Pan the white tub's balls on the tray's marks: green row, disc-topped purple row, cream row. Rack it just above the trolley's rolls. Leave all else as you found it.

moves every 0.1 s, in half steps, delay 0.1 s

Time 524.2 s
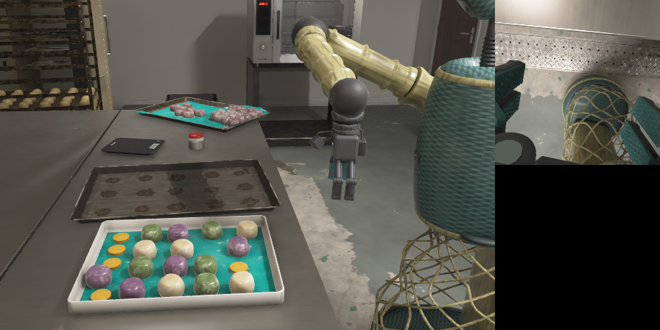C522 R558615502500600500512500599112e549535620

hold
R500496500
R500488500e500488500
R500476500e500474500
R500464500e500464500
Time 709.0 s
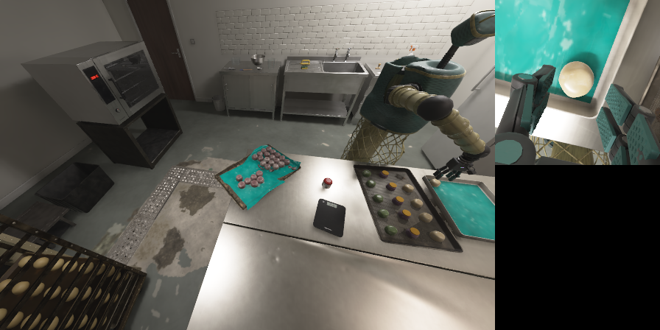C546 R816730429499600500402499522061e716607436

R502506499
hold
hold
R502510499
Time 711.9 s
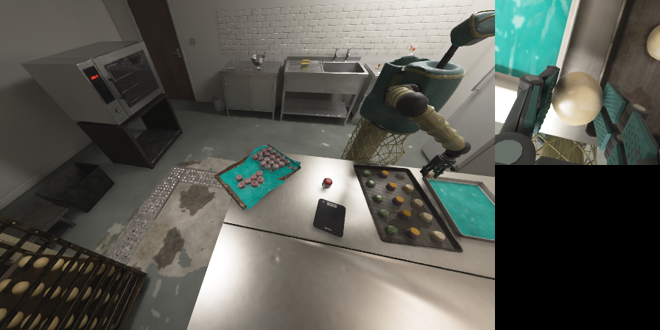C546 R794728437501600500402501522053e696606447

R402508535e397520577
R405516532e404530577
R423542524e435536554
R448566515e465540524
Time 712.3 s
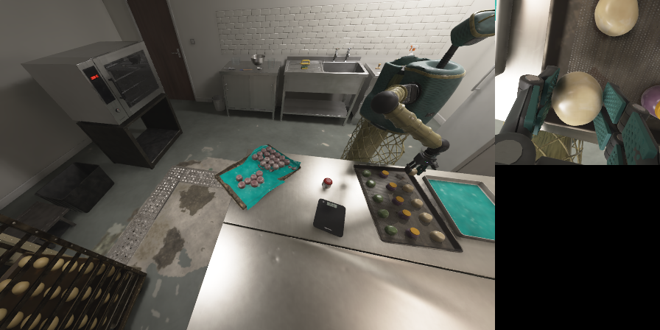C546 R771732444501600500402501522053e671612465

R476568507e489534497
R494556501e507526484
R500538500e509518485
R502524499e505514492
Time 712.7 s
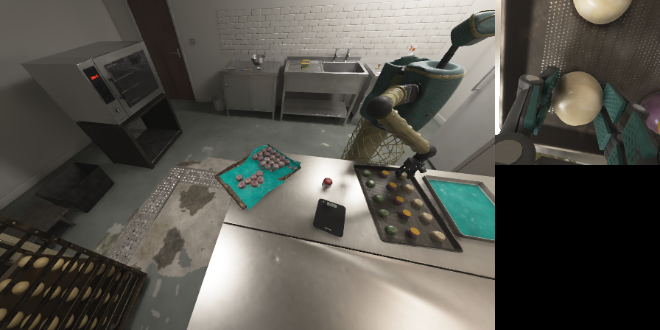C546 R768744446500600501402500522053e672618463

R502512499
hold
hold
R502500499498500501512
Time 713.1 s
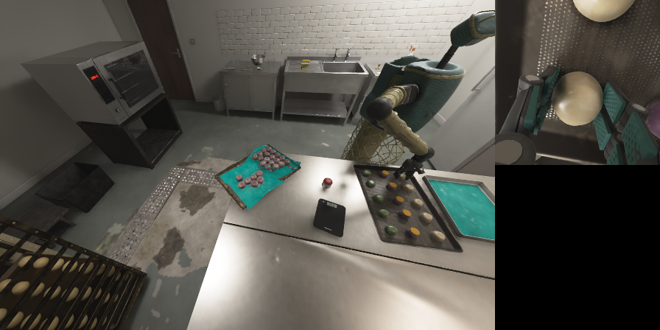C546 R768746446500600500402500522053e672619463

hold
hold
hold
R501498497
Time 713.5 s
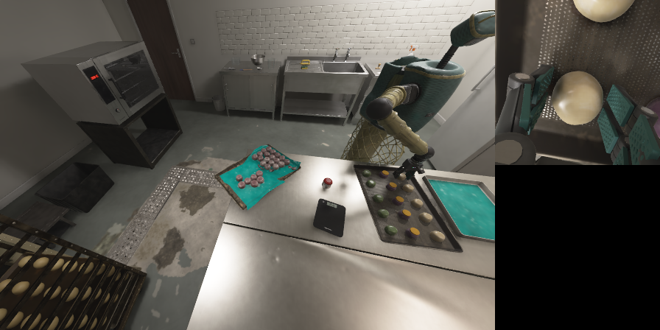C546 R768746446500600500402500522065e672619463

R502488496
R503474498
R502450499
R502426499
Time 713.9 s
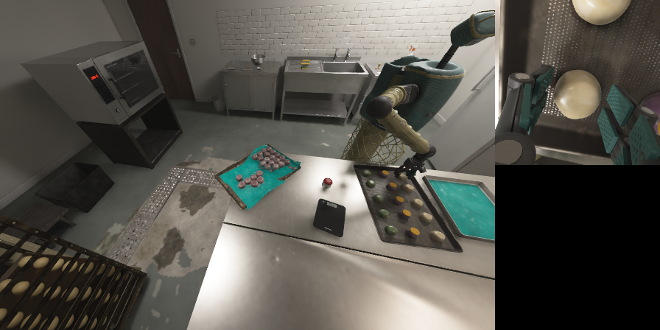C546 R768741445500600500402500522065e671617464

R503416501e477466540
R504418500e476472538
R503440498
R502464496
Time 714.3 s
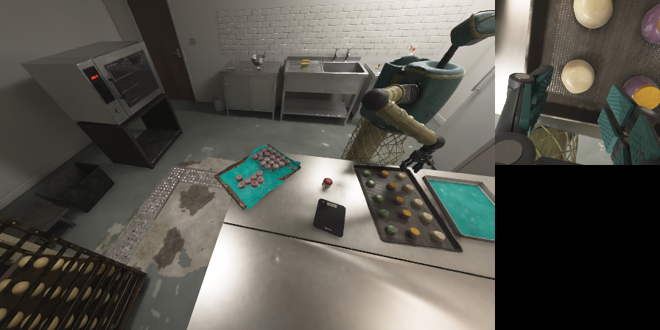C546 R768723446500600499402500522065e666609473

R502486496
hold
R502500499
hold
hold
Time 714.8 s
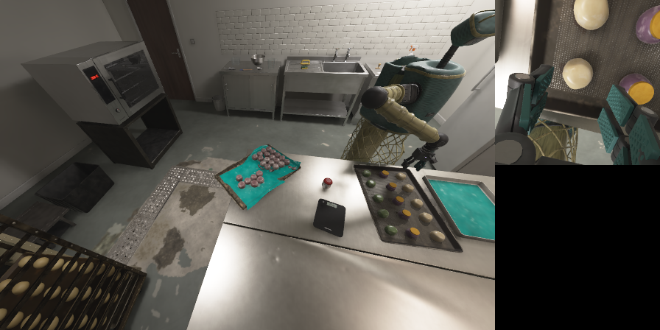C546 R768720445500600500402500522065e666608474

B497500494
B492500484
B486500472
R499500503 B480501461
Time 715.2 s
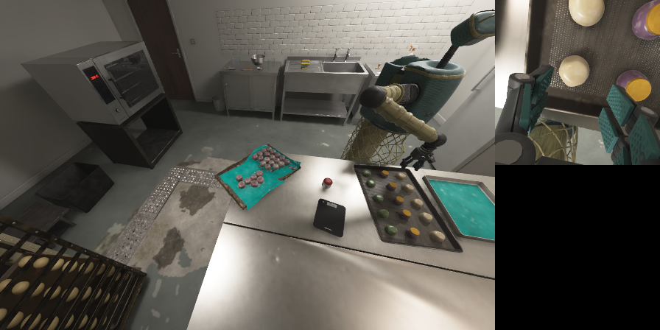C546 R765721448500600500403500524065e663608479

R499500503 B475501450
B471502443
B467502435
B464502430
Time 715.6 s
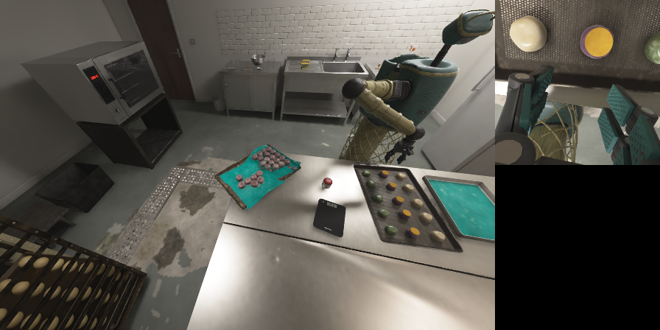C546 R743721471500600500408500540065e646608525

R498500501 B462503426
B461503422
B461503423
R506498501500500500500 B461503425
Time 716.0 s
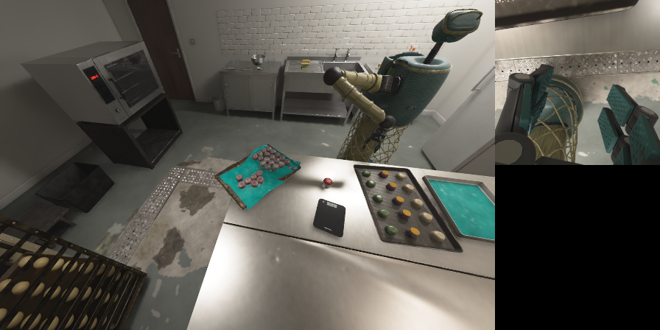C546 R720721507500600500420500560065e638608583

B462503427
R503498498 B465502432
B469502439
R501500497 B473502446
